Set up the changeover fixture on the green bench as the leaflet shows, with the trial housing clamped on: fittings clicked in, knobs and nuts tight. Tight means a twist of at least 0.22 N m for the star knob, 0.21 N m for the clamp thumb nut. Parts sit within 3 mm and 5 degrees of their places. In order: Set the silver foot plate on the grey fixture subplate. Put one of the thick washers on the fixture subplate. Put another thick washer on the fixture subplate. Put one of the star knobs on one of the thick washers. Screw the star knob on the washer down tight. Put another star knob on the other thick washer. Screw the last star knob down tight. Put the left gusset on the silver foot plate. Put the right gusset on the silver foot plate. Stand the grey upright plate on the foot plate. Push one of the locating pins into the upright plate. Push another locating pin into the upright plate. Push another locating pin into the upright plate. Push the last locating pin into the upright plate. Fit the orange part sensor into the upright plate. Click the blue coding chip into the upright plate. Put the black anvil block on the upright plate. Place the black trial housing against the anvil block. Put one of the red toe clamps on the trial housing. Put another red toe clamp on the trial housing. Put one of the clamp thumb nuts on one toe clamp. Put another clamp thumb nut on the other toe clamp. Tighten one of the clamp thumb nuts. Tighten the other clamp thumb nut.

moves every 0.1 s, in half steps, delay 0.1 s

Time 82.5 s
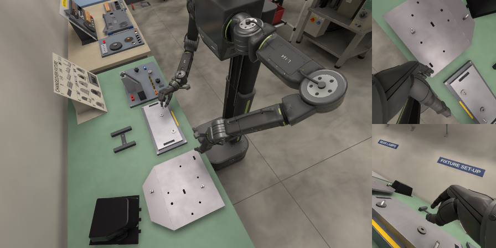C555 R450680410467565432445428458009t512524605i512555606m506537562r492534555l482533550e494658522 L494669345447548569496417555081t513511603i517411604m503410605r489410602l476412586e580588330

Rt501472497i501526497
hold
Rt500492498
hold
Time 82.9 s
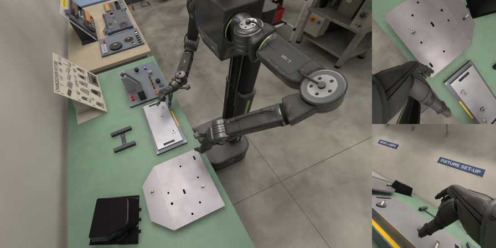C555 R450680410467565432445428458057t513493604i513587604m506537562r492534555l482533550e494658522 L494669345447548569496417555081t513511603i517411604m503410605r489410602l476412586e580588330

hold
hold
R497498500507500497500t500505501i499490499
R494498498513498495500t500509500i499483491e471494499
R492500494524496490500t500511495i500483487
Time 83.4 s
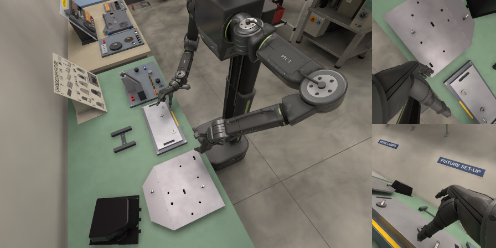C555 R450680410467566432445428458058t513491604i513586604m506537562r492534555l482533550e494658522 L494669345447548569496417555081t513511603i517411604m503410605r489410602l476412586e580588330

R490502493532496486500t500513488i501489489
R489504492538494485500t500511487i501492495
R487506494540494485500t500511491i500497499
R490506493542494483500t500502499
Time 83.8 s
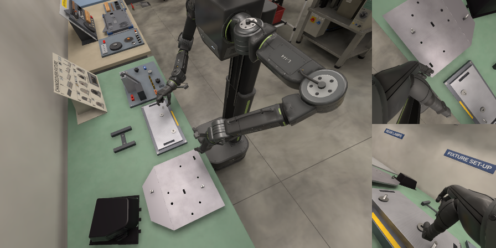C555 R449681409473577443441439446032t513507594i513567592m506537562r492534555l482533550e482655521 L494669345447548569496417555081t513511603i517411604m503410605r489410602l476412586e580588330

R490504493540494482500t500503500i501496499m500500499l500500499
R490504493540494482500t500501499i500498500m499500500l501500500
R490504493540494482500t500500499l501500500
R489506492540494482500t500505498i500495499m500500499r500500499l500500499
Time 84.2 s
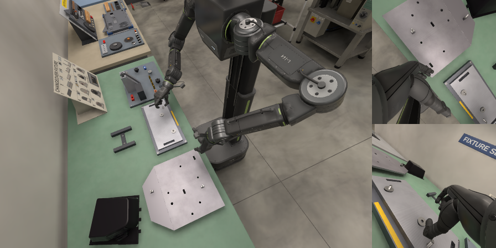C555 R447683408482590461438459433026t513512592i514563591m505537562r492534555l482533550e469650516 L494669345447548569496417555081t513511603i517411604m503410605r489410602l476412586e580588330

R489506492540494482500t500502499i500499500m501500500r500500501l499500500
R489504492539494483500t500505499i500497499r500499500
R489506492539494483500t501501500i500503501m500500501r500500501l500500501
R490514493534496487500
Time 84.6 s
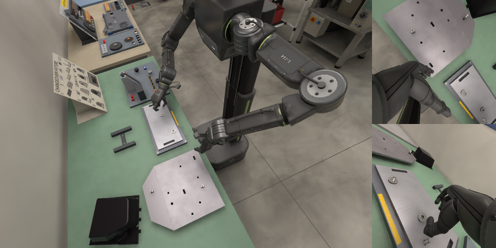C555 R445684407492598483437482424021t513515590i514561591m506537562r492534555l482533550e460645508 L494669345447548569496417555081t513511603i517411604m503410605r489410602l476412586e580588330

R493524495527496490500
R497532498t500499500
R500534500
R500528503
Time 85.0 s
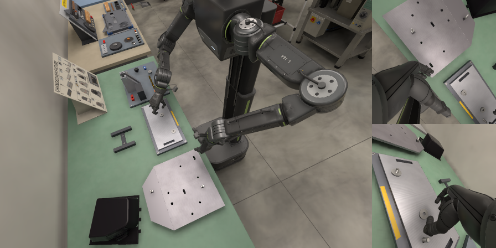C555 R444688406499600499439499421022t514516590i514563592m505537562r492534556l482533550e456643501 L494669345447548569496417555081t513511603i517411604m503410605r489410602l476412586e580588330

hold
hold
hold
hold
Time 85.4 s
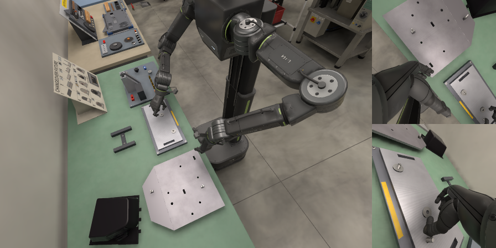C555 R444692406499600500439500421023t514515590i514563592m505537562r492534556l482533550e457644501 L494669345447548569496417555081t513511603i517411604m503410605r489410602l476412586e580588330

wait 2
R500508503e495498497
R500518503501500498500
R500524503
R500526503t500502500i500497500
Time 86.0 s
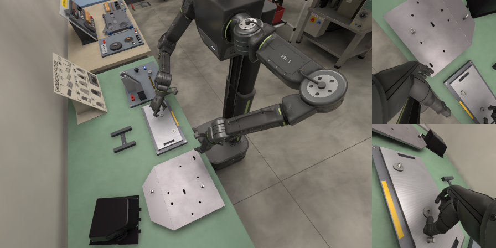C555 R444693406499600500439500421023t514515590i514563592m505537562r492534556l482533550e456644500 L494669345447548569496417555081t513511603i517411604m503410605r489410602l476412586e580588330

R503524502t500504500i500495500
R503520502t500504500i500495500
R502514501t500504500i500495500
Ri501495500
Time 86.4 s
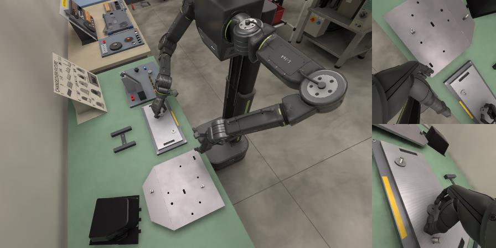C555 R444697406500600500439500421017t514518590i514559592m505537562r492534556l482533550e457645500 L494669345447548569496417555081t513511603i517411604m503410605r489410602l476412586e580588330

Rt501502500i501495500
Ri501496500
Ri500499500
Rt500503499i500498499m500500497r500500498l501500498
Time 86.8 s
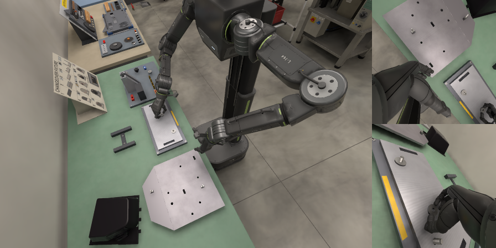C555 R443698406500600500439500421013t514520590i515555591m505537562r492534556l482533550e458645500 L494669345447548569496417555081t513511603i517411604m503410605r489410602l476412586e580588330

hold
R502502504t500504499i500496499r500500497
R502498504t500503499m500500497l500500498
R500492503
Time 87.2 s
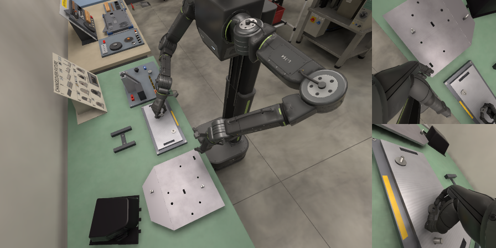C555 R444698406500600500439500421012t514522590i515556591m505537560r492534554l482533548e458645500 L494669345447548569496417555081t513511603i517411604m503410605r489410602l476412586e580588330

R500486503i501495499m500500497r500500498l500500498
R500480503
R502474504
R502468504t500503499i501494498m500500498r500500498l501501498
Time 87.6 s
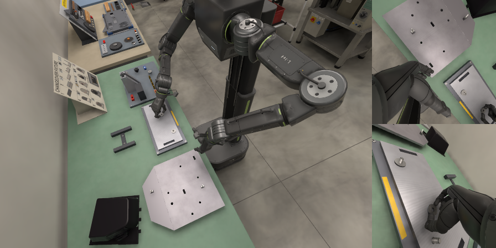C555 R444696406500600500439500421012t514522590i515555592m505537556r492534551l482533546e457644500 L493669345447548569496417555081t513511603i517411604m503410605r489410602l476412586e580588330

R502468511i501495498m500500498
R501472526t499501499i500497499r500501498l500501499
R504482542t500501499m500500501
R505492555r500501500l500500501
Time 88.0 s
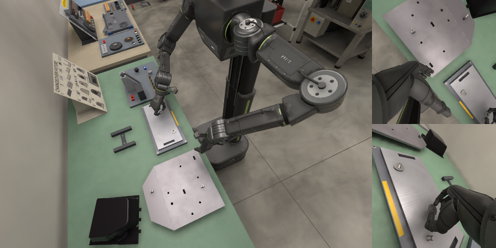C555 R444691407500600500439500421012t514522591i515555592m505537554r492534549l482534544e456643502 L494669345447548569496416555081t513511603i517411604m503410605r489410602l476412586e580588330

R506498558m500500502r500500501
R506500553
R505500541
R504498525
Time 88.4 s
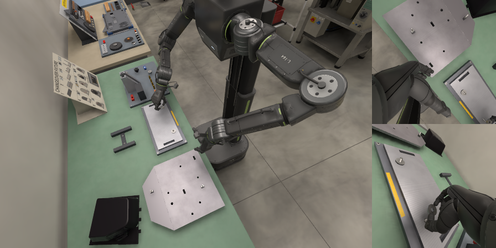C555 R444690416500600500439500421012t514522591i514555592m505537556r492535550l482534545e457642510 L494669345447548569496417555081t513511603i517411604m503410605r489410602l476412586e580588330

hold
R501500506t500502499i501496499m500500501r500500501l500500501
hold
hold
